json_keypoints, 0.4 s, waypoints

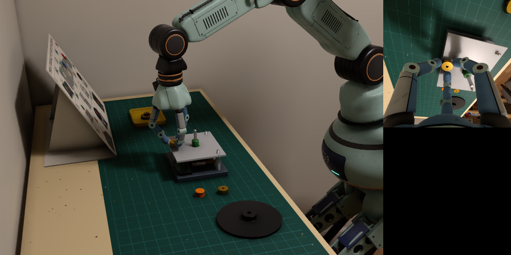R 561 138 81, -1 0 -100, -96 29 1, 26, tips 0 -21 146, 18 10 147, -18 11 146. Base. Camera 779 1306 621, -20 -90 -40, -97 23 -3
{"arm": {"points": [561.9, 138.6, 201.1, 582.8, 131.6, 80.8, 538.4, 145.0, 81.3], "thumb": [0.0, -21.4, 146.3], "index": [18.3, 10.5, 146.6], "middle": [-18.0, 10.9, 146.5]}, "base": [0.0, 0.0, 0.000]}

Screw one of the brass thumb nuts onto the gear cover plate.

{"arm": {"points": [561.5, 139.0, 194.7, 573.8, 138.3, 74.6, 547.1, 138.0, 74.9], "thumb": [0.0, -14.1, 144.4], "index": [8.4, 4.4, 143.2], "middle": [-8.4, 4.6, 142.9]}}
